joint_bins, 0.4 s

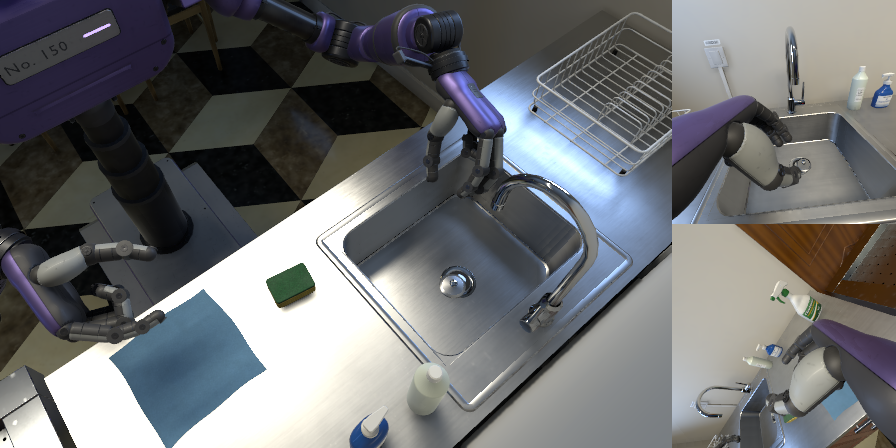R joints 31 20 -16 140 28 -81 121, 717 -121 411, 44 90 -7, 81 -43 -40, 55, tips 27 25 218, 27 136 219, 11 76 130, -17 70 116, -37 68 104. L joints 28 45 8 106 59 -74 30, 826 552 256, 27 -49 -83, -96 -21 -19, 63, tips 27 -33 218, 41 -120 220, 11 -124 219, -17 -70 115, -37 -68 105. Torso joints 398. Camera 1231 -73 1232, -42 30 -85, 62 79 -3

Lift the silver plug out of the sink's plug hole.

128 128 128 128 128 128 128 81 128 128 128 128 128 128 128 128 128 128 128 128 128 128 128 168 126 72 106 107 112 104 53 128 117 128 128 134 128 128 135 128 128 128 128 128 128 128 128
